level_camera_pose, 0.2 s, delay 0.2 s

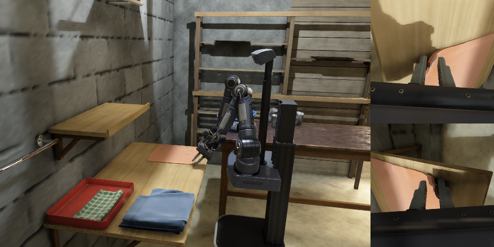R 131 744 2051, -64 77 9, 76 64 -11, 19. L 80 745 1748, -63 77 14, -75 -64 16, 19. Base. Camera 770, 1 27 96, 100 -2 0
R533686763436577509576564489019 L520686687437577514425436516019 B500500500

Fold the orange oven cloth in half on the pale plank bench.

R533685763436577509576564489031 L520685687437577513425436516031
